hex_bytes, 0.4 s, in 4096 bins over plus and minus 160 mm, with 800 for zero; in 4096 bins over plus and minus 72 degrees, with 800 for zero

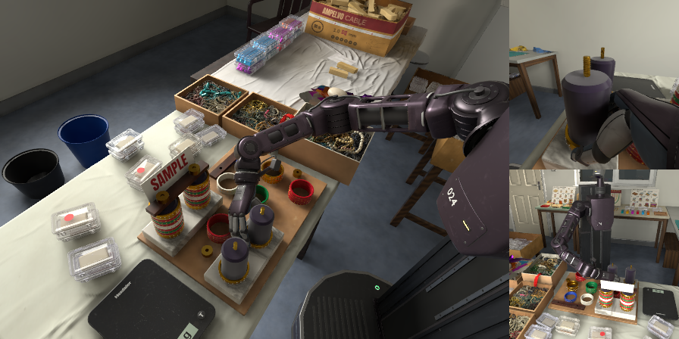R 54 630 378, 47 76 -44, -61 -8 -79, 66, tips 16 3 104, 18 85 105, 3 78 105, -10 85 102, -24 85 88. Base. Camera 693, 6 73 68, 100 -8 0

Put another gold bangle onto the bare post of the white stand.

8008008008008008000D18067388067FF82F7F77F68DD80C8018448007FF81E7F1800800800
